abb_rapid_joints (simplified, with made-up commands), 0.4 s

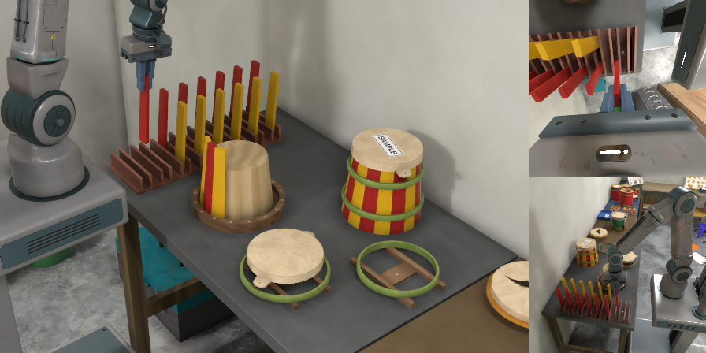R joints -13 10 6 128 6 47 107, 382 133 226, -10 6 -99, -99 3 10, 10. Torso joints 524. Camera -479 -1368 1071, 53 65 -54, 77 -63 1
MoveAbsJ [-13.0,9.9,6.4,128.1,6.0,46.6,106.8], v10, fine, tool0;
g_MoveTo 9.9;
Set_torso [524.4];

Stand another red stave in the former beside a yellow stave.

MoveAbsJ [-2.3,3.1,0.1,134.2,3.7,49.0,79.6], v300, fine, tool0;
g_MoveTo 0.0;
